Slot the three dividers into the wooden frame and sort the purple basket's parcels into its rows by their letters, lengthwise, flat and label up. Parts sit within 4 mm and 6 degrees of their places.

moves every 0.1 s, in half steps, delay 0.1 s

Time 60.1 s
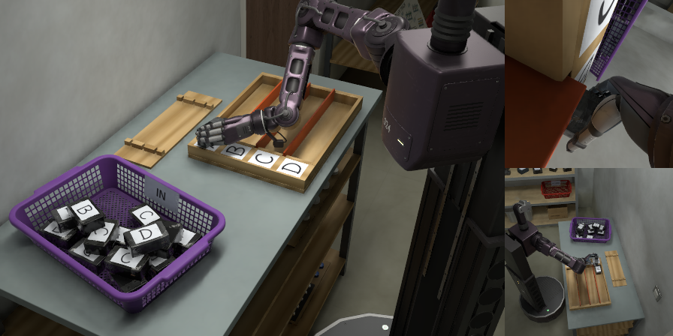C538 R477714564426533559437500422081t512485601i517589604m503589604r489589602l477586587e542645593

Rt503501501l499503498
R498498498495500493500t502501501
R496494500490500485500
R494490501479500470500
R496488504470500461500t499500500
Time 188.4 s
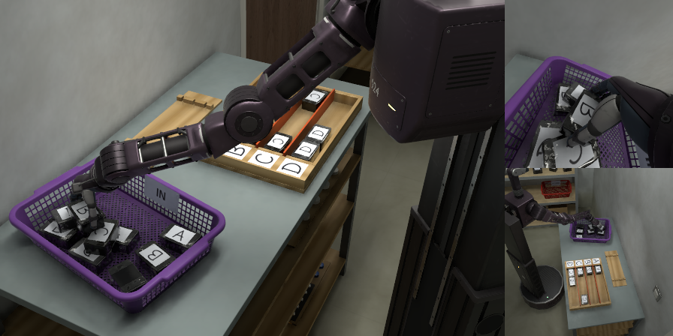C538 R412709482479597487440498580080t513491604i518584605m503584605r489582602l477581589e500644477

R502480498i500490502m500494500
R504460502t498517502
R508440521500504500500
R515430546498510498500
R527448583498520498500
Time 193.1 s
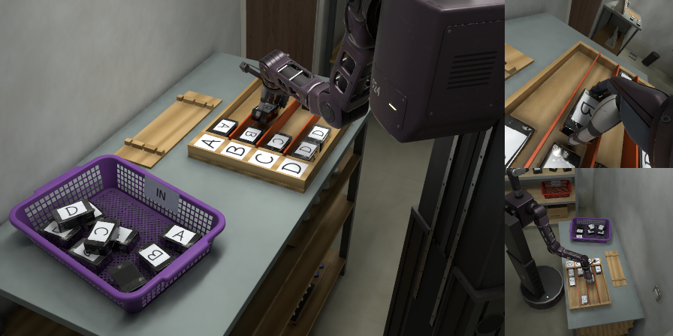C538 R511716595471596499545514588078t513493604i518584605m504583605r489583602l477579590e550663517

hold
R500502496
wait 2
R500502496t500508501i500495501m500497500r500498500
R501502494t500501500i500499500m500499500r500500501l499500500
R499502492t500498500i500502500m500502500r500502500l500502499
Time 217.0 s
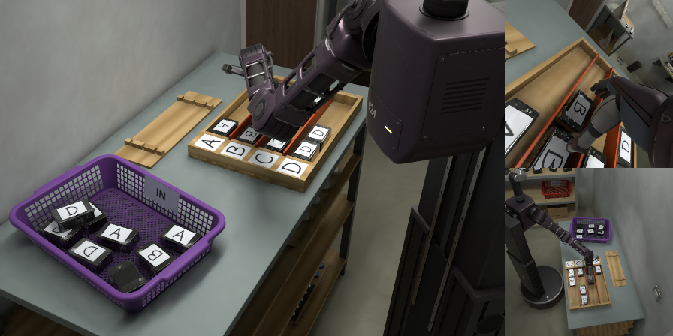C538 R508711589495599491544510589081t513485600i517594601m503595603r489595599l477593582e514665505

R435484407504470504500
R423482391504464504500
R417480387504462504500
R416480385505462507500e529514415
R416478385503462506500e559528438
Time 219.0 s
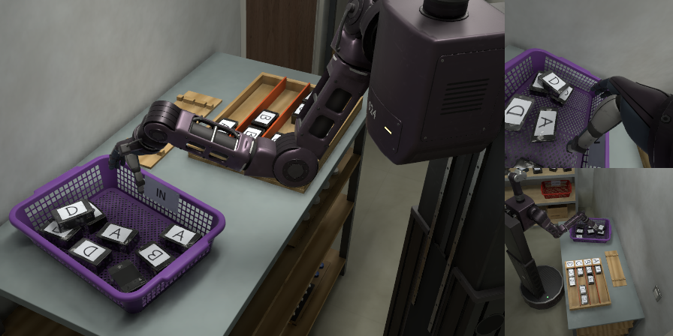C538 R433693489486598486432500574081t513485600i517594601m504595603r489595599l477593582e521671478

R426484400497466506500
R442486422497472506500
R458488443498478504500
R477492469
hold
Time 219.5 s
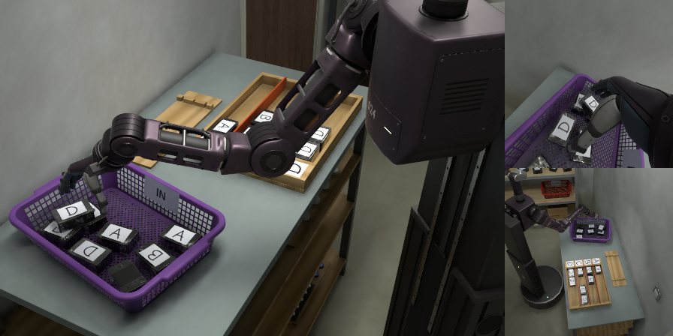C538 R417690467486597481416498554081t513485600i517594601m504595603r489595599l477593582e509663475

hold
hold
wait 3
R504500498
hold
hold
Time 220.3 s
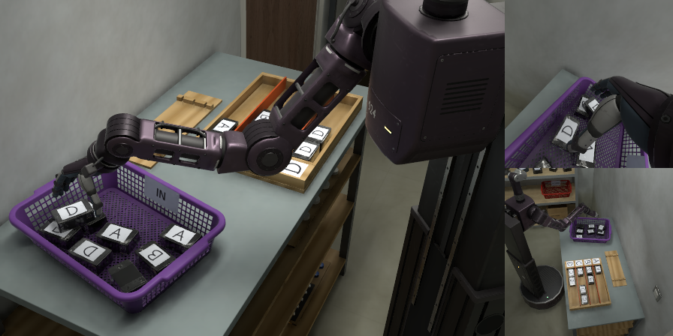C538 R416689466486597480415498552081t513485600i517594601m504595603r489595599l477593582e508662475

hold
R502500498
R502508498e500512500
R502526498e500528500
R502542498e500544500
R502548498e500550500
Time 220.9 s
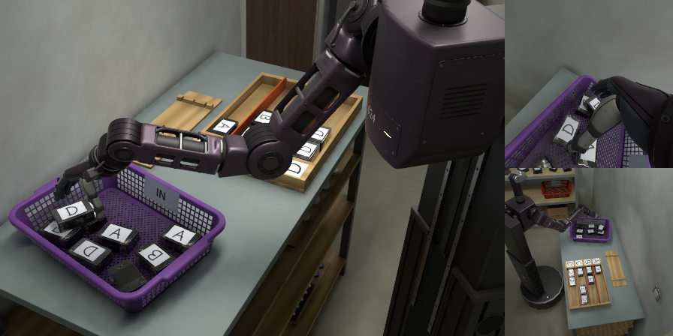C538 R416693466486597480415498552081t513485600i517594601m504595603r489595599l477593582e508664475

R502542498e500548500
R502528498e500532500
hold
hold
hold
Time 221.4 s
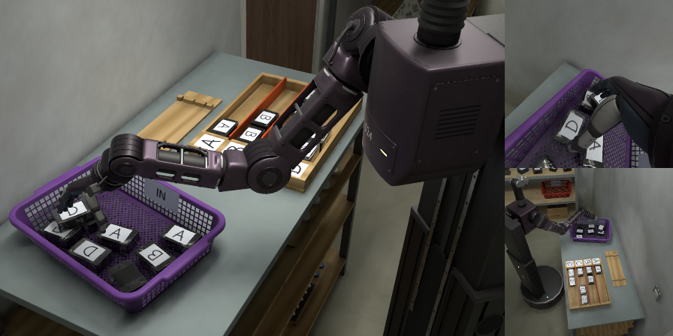C538 R416700466486597480415498552081t513485600i517594601m504595603r489595599l477593582e508673475

R502514498
R502532498
R502554496498498500500
R502564496e504508523
R502560496e501506532
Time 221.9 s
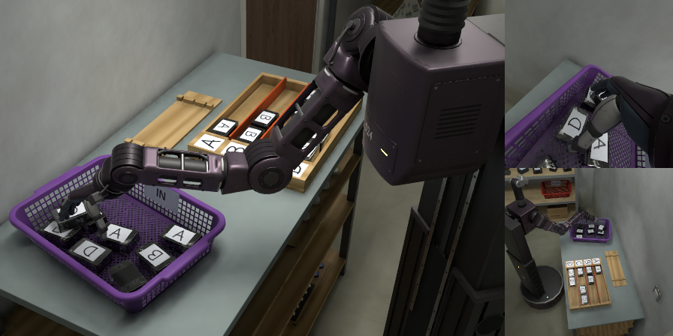C538 R416707465486597480414499552081t513485600i517594601m504595603r489595599l477593582e509673475

R502546498e499504532
R502526498e498502518
Re501500508
hold
hold
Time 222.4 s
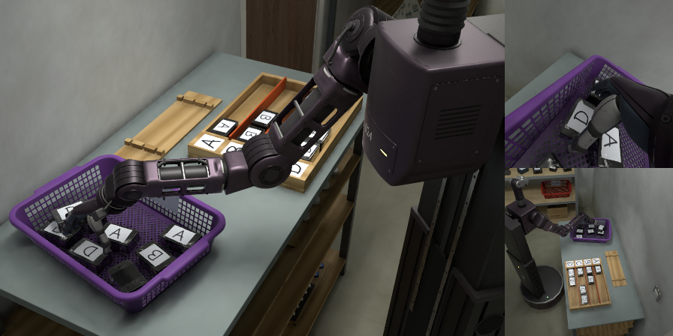C538 R416715465486597479414499552081t513485600i517594601m504595603r489595599l477593582e509674480

hold
R502518498500498502500e501500510
R504536496e498500516
R504546498e497500514
R502540500
R502524498
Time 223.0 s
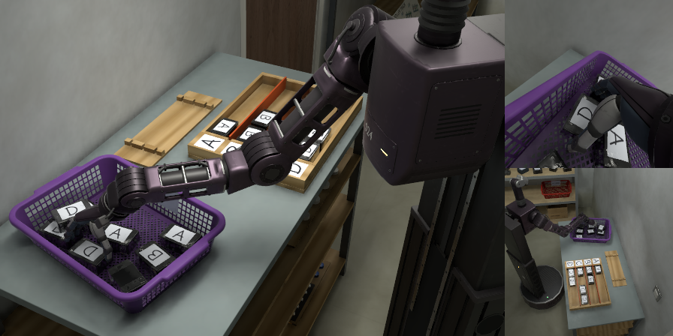C538 R416720465486597479414498551081t513485600i517594601m504595603r489595599l477593582e508674482

hold
hold
hold
hold
Rt500503503i500495503m500495503r501495503l500495504
hold
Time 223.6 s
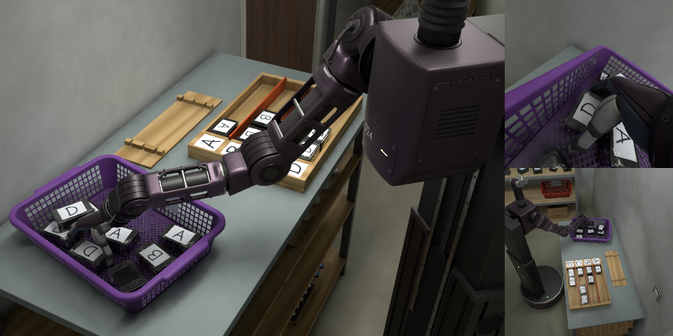C538 R416723465486597479414498551081t512485600i517594601m504594603r489595599l477592582e508674482

Rt500504503i500494503m500495502r500495502
Rt500506502i500494502m500494500r500494501l500496503
Rm500495500r500495500
Rt500505501i500494500m500495500r500495500
Rt500498499i500499500m500494500r500496500
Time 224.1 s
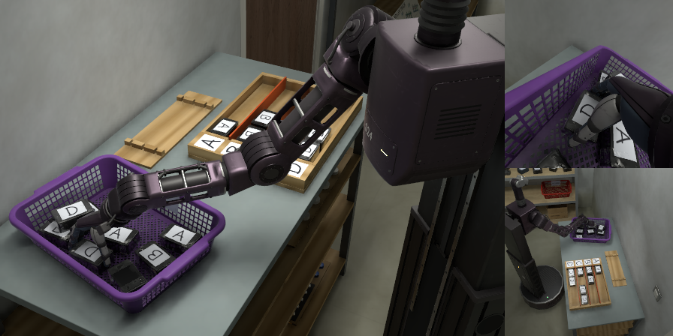C538 R416723465486597479414498551081t512491604i517585605m504585605r490585602l477585587e508674482

Rt500497499i500501500r500498500
Rt500501501i500498501m500500501l500494503
Rt500511503i500493501m500501500r500499500
Rt500518503i500490501m500499500r500498500
Rt500515503i500492501m500496500
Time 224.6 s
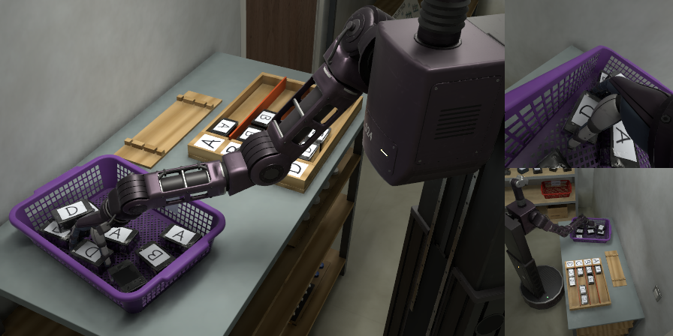C538 R416723465486597479414498551081t513490603i517583606m504584605r490584602l477580590e508674482

R502490500t500515503i500490501m500493500r500496501l500498501
R502472500i500489501
R506440505502502500500e501502528
R513406511502504500500t499515503i500491501m500495500e499500550
R531390527502508502500e508506561
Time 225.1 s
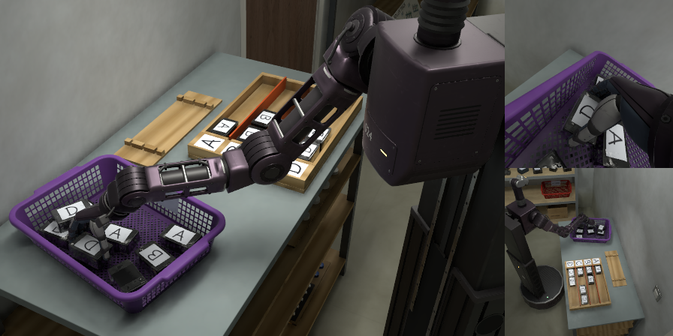C538 R417717466485597480414498551079t513490603i517581605m504582605r490582603l477578591e509674484

R553390548500514502500e532520544
R574410566502520502500e565542475
R590440584502524502500e588550413
R603476595504530500500e597546396
R610500604504532500500e594534427
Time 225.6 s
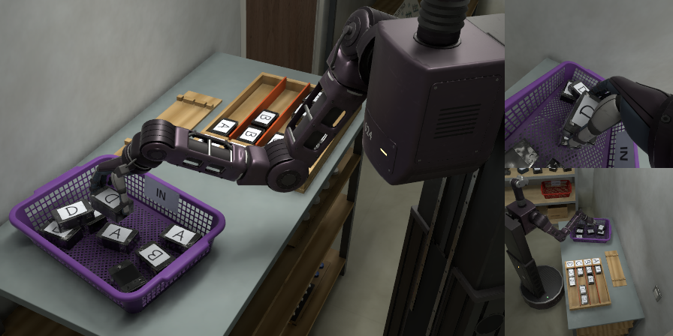C538 R430696479480596482422496562079t512490603i517581605m504582605r490583603l477578591e518680485

R611508610506532501500e588528463
R611512612506532503500e586524487
R610510606506532503500r500498500
R610510604506532501500
R610508604506532501500
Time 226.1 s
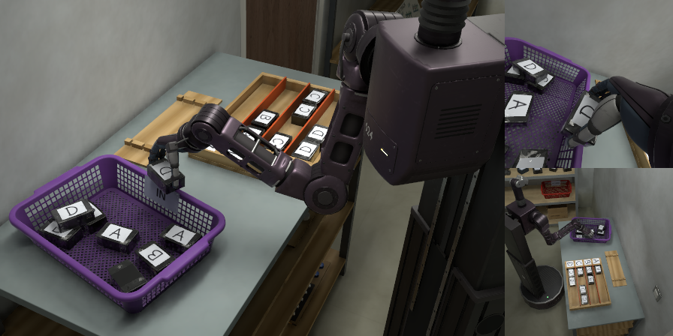C538 R455698504475596490440492580079t512490603i517581605m504582605r489583602l477578591e539687476

R610508606506532501500e579512534
R610508606504532500500e582510545
R608508604504532500500e583504557
R608508604504532500500e589498568
R606506604506532501500e595490576
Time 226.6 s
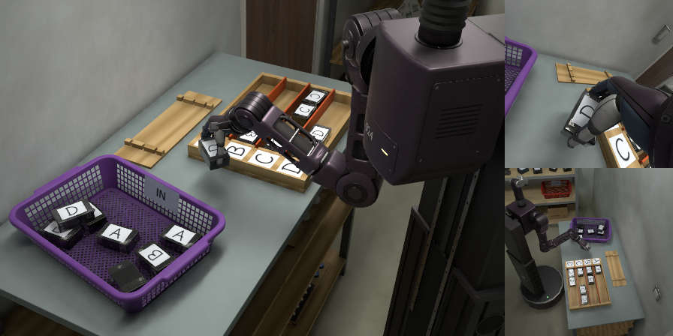C538 R480700529473596500462489592079t512490603i517581605m504582605r489583602l477578591e557690484

R606506604506532501500e593482572
R606506604506532501500e583478553
R604506603506530501500
R604508601506530501500
R604508601506532501500
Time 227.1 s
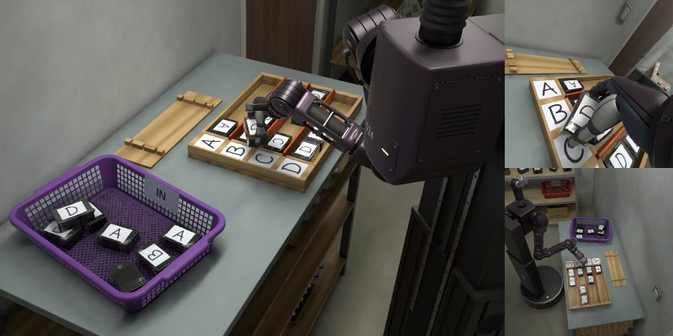C538 R505702554473596511486485598079t512490603i517581605m504582605r489583602l477578591e577686498

R604508601504532498500
R604506603504532498500e537480528
R602506603506530499500e533478532
R602506603506530499500e527480531
R604506601506532499500e519482532
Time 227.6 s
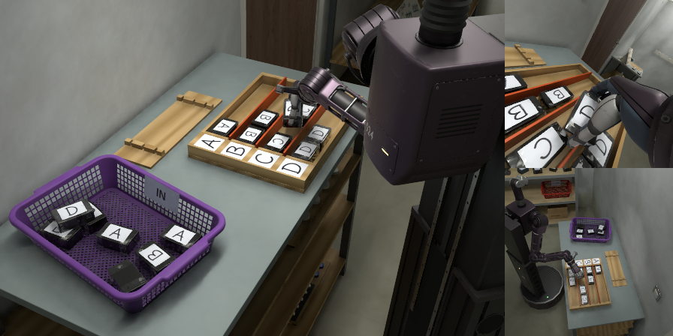C538 R530704579477595520511482598079t512490603i517581605m504582605r489583602l477578591e588681503

R602506601506532499500e512484537
R600508601504532498500e508484541
R598506601504530498500e501482546
R591506592504528498500e497482546
R576510576504524496500t500514503e494486542
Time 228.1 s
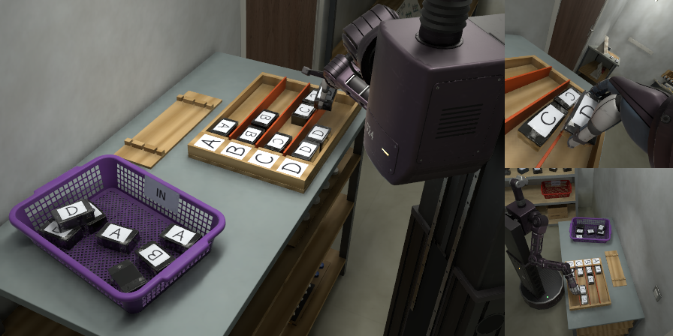C538 R554706604484595528535479592079t512490603i517581605m504582605r489583602l477578591e591676512

R553520552504518496500
R529524527
R509518509
hold
hold
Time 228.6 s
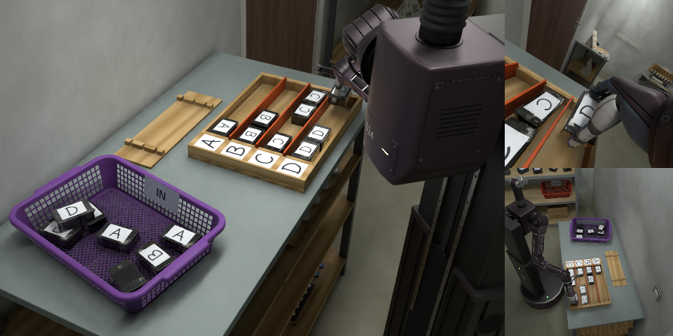C538 R564710614488594531543477587079t512490603i517581605m504582605r489583602l477578591e590675518

hold
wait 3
R496498496
hold
R496498496
hold
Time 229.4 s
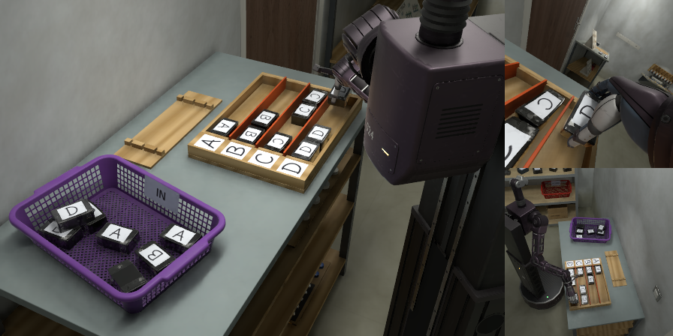C538 R564710613488594531543477587079t512490603i517581605m504582605r489583602l477578591e589675518

hold
R500516498500502502500
R502534498498502502500
R502544496
R500540498
R500526498
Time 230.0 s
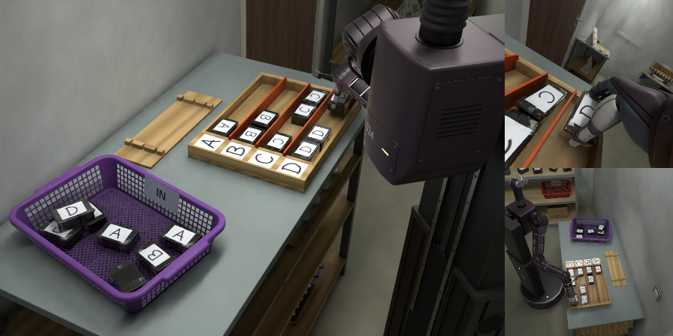C538 R564716613488595530544478587079t512490603i517581605m504582605r489583602l477578591e588676517

hold
hold
hold
R500500498t500510503i500493501m500497501
R502500500t500503501i500498500m500499500r500499500
R504500504t500499500i500501500m500501500r500501500l500501500
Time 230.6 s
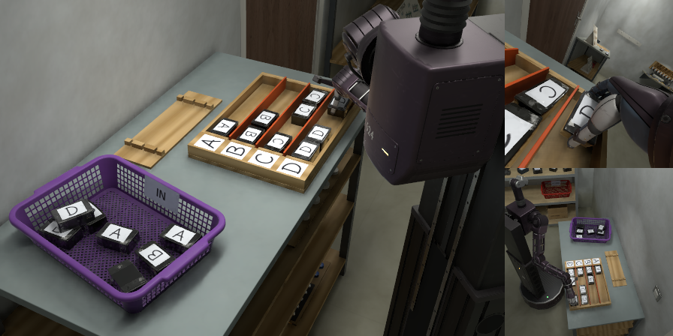C538 R565719613488595530544478587080t512489603i517581605m504582605r489583602l477578591e586677517

R503496506t500498498i500504500m500503499r500504500l500503499
R502494504t500496497i500505500m500505500r500506500l500505498
R500488500t499492495i500511496m500512497r500511497l500512493
R494470497t500496498
R487452493500498500500t500500501m500506498l500508495
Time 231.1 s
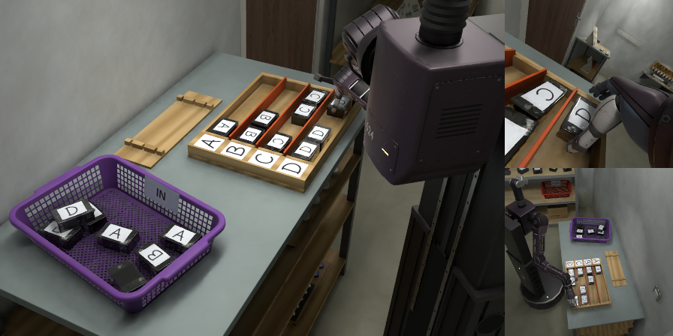C538 R565717615488595530544478587081t512482599i517590604m503593603r489593600l477587586e587676518

R460452478500490500500t501502502
R430466462498482500500t501501501
R397482447496474500500t500501500e493506491
R378490439496468500500e486510495
R368494434496466500500e480512496
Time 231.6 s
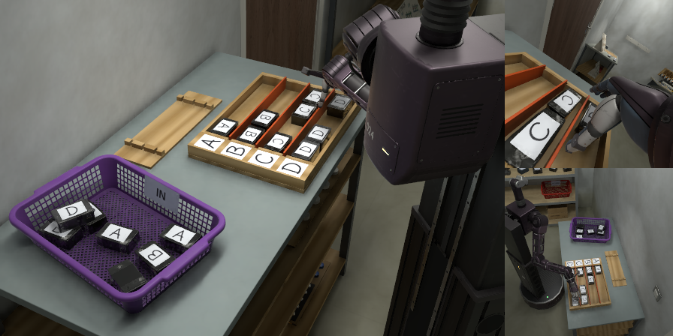C538 R551710608484595527533479592081t513485601i517591603m503595603r489595599l477590585e587676517

R366494432494464499500
R364492432494464499500l499502498
R366492432494464499500
R367494430496466498500
R369492428496466498500e450508513
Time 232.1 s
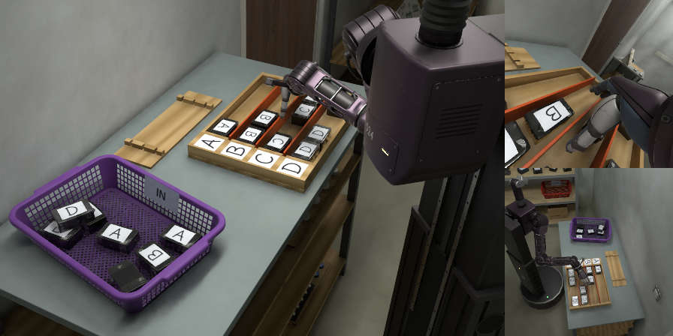C538 R520708592479596518506483598081t513485601i517591603m503595603r489595599l477590585e580680516

R370492420496464498500l500502499e450506515
R374492416494462497500
R381494411494462497500
R383494407494464497500l499502498
R388494400496464498500
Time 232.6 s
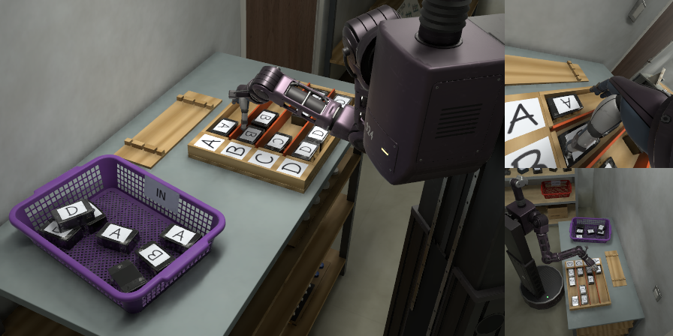C538 R490707573477597508477486596081t513485601i517591603m503595603r489595599l477591583e568682519

R392492394496464498500
R399492389496462498500e442504498
R403492385496462496500l500502499e440502496
R408494382496462496500e439502490
R414494378496464496500e438502481
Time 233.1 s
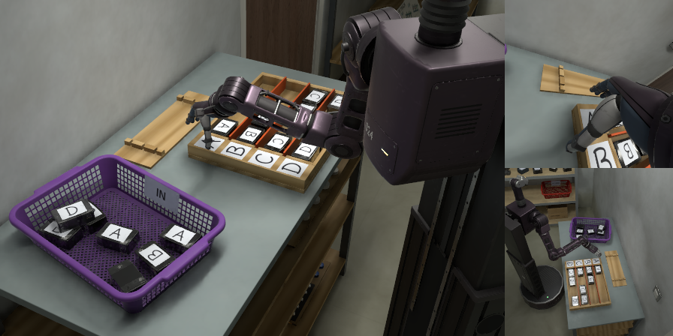C538 R466705548479598499449490585081t513485601i517592603m503595603r489595599l477591584e554684518

R419494373496464496500
R427494370496464496500
R429494368496464496500
R432494364496464496500
R432492364498466496500
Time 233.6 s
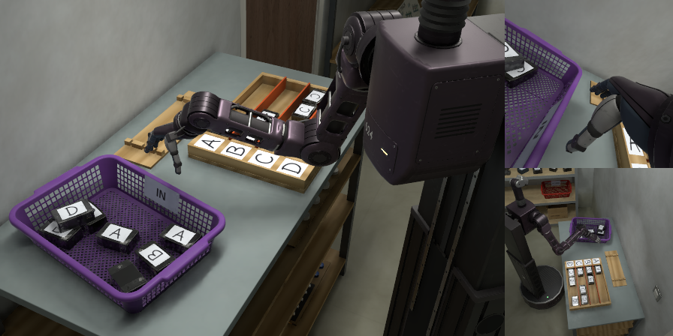C538 R448704518484598492426494567081t513485601i517592603m503595603r489595599l477592583e539684511

R434494366498466496500
R434494366498466496500
R435500369498466498500
R445522388498470498500
R459546411498476498500
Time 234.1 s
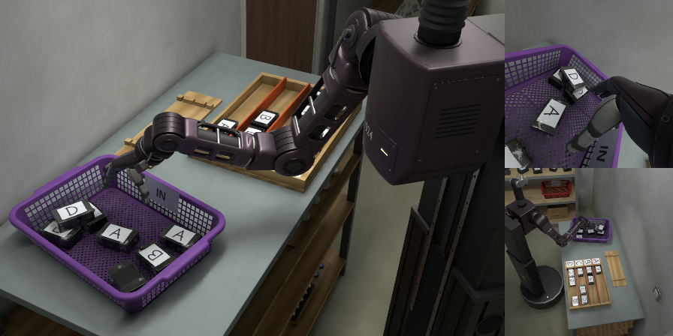C538 R432703487491599488411497545081t513485601i517592603m503595603r489595599l477592583e522681499

R476560445498486498500
R489558473500492500500
R499538494
R504518498
hold
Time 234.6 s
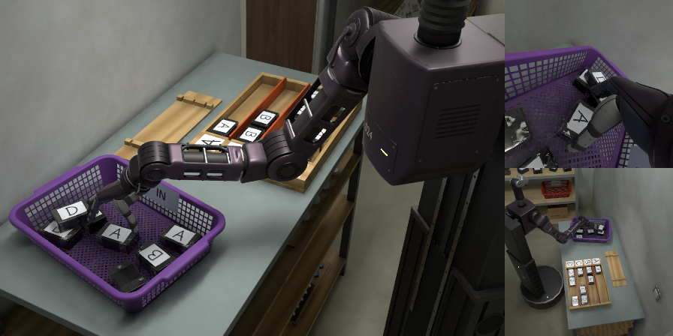C538 R427714477493599487407498536081t513485601i517592603m503595603r489595599l477592583e518680493

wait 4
R502498500
R504498500
hold
hold
hold
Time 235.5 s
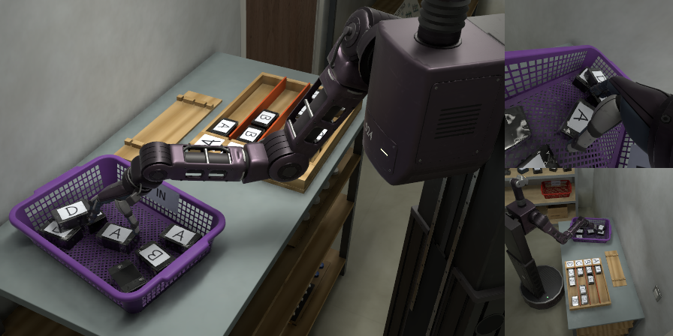C538 R428715478493599487407498536081t513485601i517592603m503595603r489595599l477592583e519680493

R502518498500502500500e499498514
R502536500498504500500e498498520
R502546500e499498514
R502540500500502500500e500500502
R502526498
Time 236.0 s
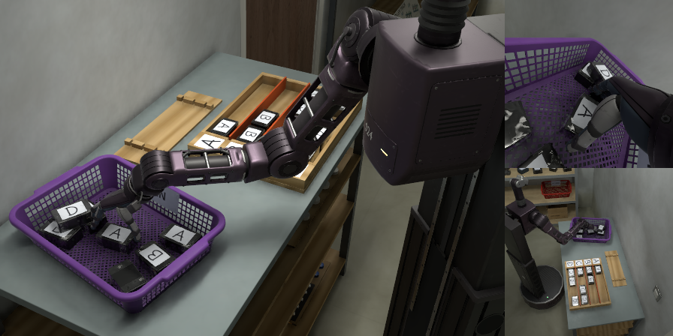C538 R428721478493599486407499538081t513485601i517592603m503595603r489595599l477592583e518680495

hold
hold
hold
Rt500503502i500493503m500495503r500495503l500493504
Rt500505503
Rm500495502r500495502l500495503
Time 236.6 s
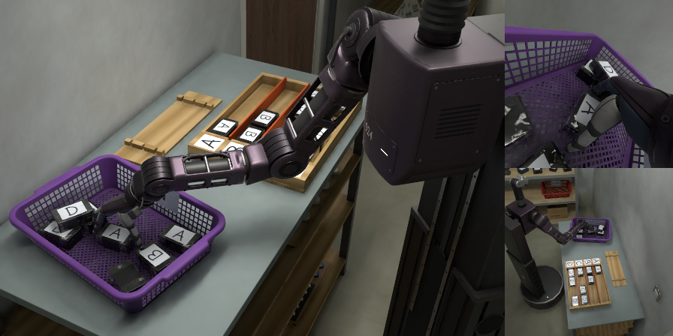C538 R428724478493599487408498538081t513486602i517588605m503592604r489593601l477589585e519680495

Rt500506502i500497500m500494500r500494501l500500501
Rt500501500i500503499m500495500r500495500
Rm500495500r500495500l500499501
Rm500494500r500495500l500496502
Rr500495500l500496502
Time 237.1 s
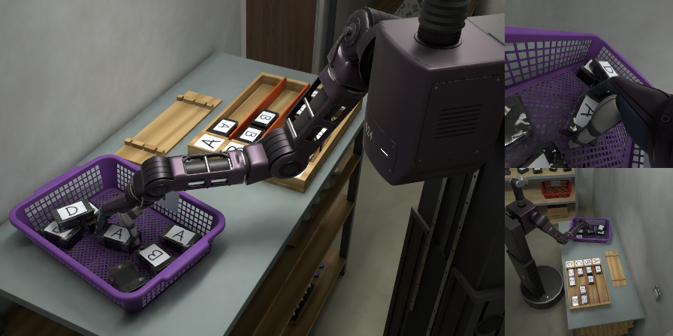C538 R428723478493599487408498538081t513489603i517586605m504584605r490584602l477585587e519680495

Rm500499500r500495500
Rt500513503i500498500r500499500l500498501
Rt499519503i500495501m500498500r500499500
Rt500523503i500494501m500495500r500497500
R502496498t500520503r500496501
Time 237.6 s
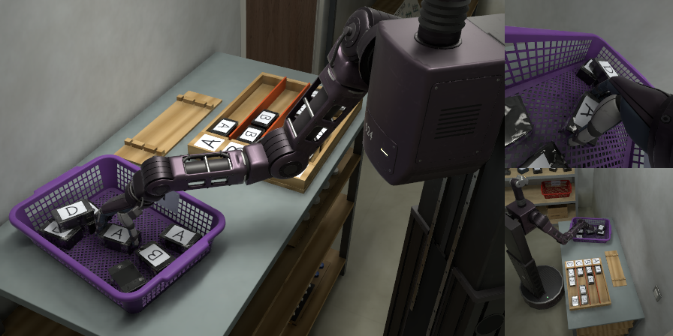C538 R428723478493599487407498538079t513492604i517585606m503583605r489583602l477581589e519680495

R502482500t500518503i500494502m500494501r500495501
R502460502500502500500
R501426510500504500500
R502402518500506500500
R503410528500510500500
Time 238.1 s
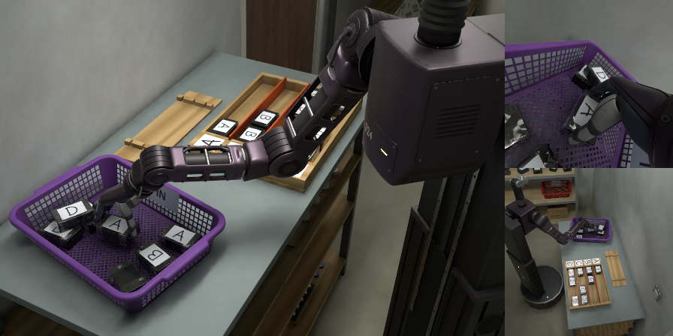C538 R428715479492599487408498539079t514493604i517585606m503583605r489583602l477581589e518680496

R502436534498512498500t498518502i500493502m500493500r501496501
R502454538498512498500
R500454540500512500500e495502475
R501456548500514500500e498508403
R508468577500524498500e494502389
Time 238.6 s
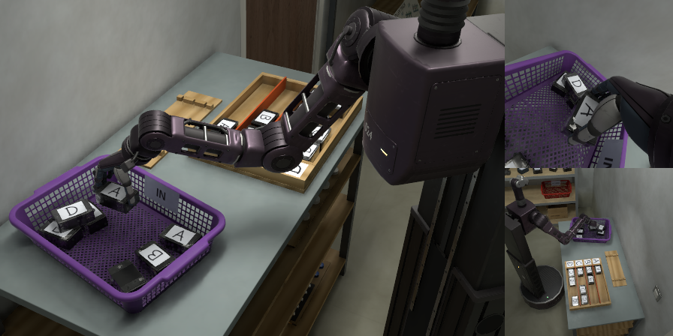C538 R428700488492599487412499548079t513493604i517584606m503583605r489583602l477581589e516678498

R512484612499534494500e484490426
R512498638501542494500e479486492
R511508648498544496500e476486522
R515512648498546498500e478486538
R519512645498546498500
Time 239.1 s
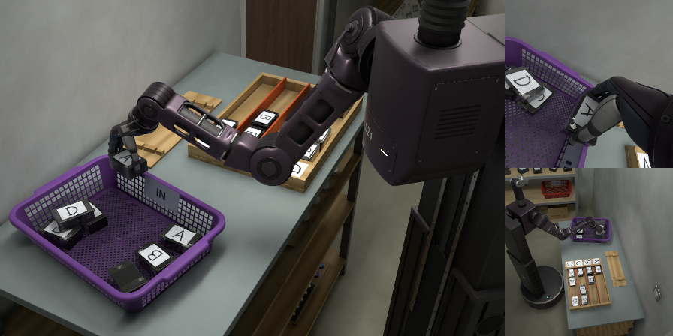C538 R430698516491599487429503570079t513493604i517584606m503583605r489583602l477581589e513677486

R527510642498548498500
R536510640498548498500
R548510640498548498500e485482545
R558512635498548498500e476476522
R571512628498550498500e465472504
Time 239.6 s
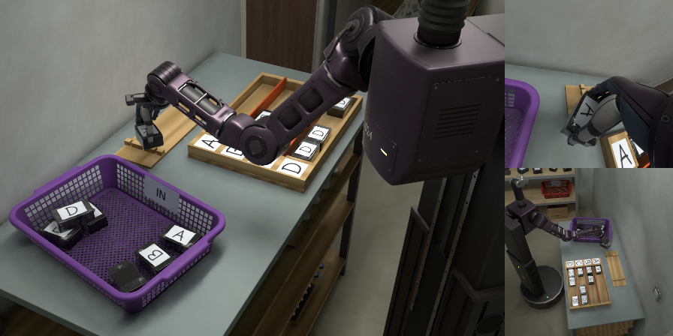C538 R437701550488599488461506592079t513493604i517584606m503583605r489583602l477581589e509673498

R582512617496550498500t498517502m501494500e462466502
R593514608496548498500e474474515
R602514603496548500500e491482531
R612514600498548500500e498488538
R615510594498546500500e505492545
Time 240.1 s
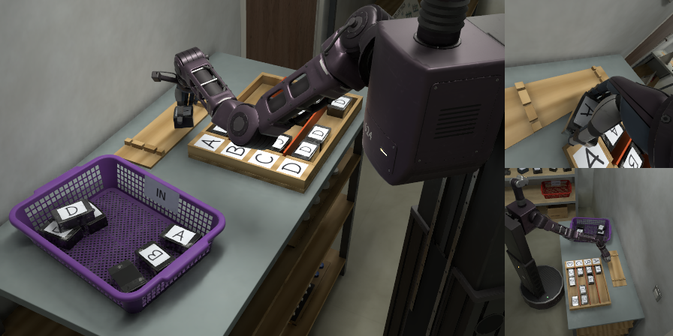C538 R457705576484598489499511599078t512493604i518584606m504583605r490583602l477581589e503667501

R619510591498546500500e512496554
R618510587496544500500
R614510582496544500500
R601510575498540500500
R577514556498530500500t500517502
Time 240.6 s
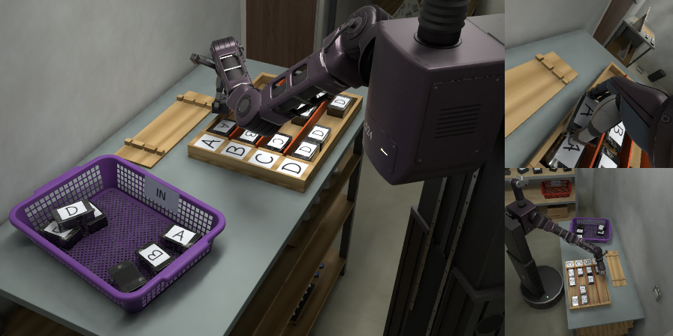C538 R483708598481598492534514593078t512493604i518584606m504583605r490583602l477581589e506666513

R550516537500520500500
R524512517
hold
R502500498
R500498496500500500500
